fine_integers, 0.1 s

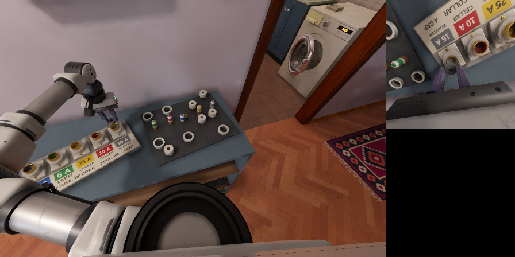R 691 320 910, -1 0 -100, -29 96 0, 26. Base. Camera 244 -4 1418, 60 -4 -80, -6 -100 0
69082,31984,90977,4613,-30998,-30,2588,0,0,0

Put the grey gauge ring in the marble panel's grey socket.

68836,32524,90969,4739,-30991,-27,1791,2,0,0
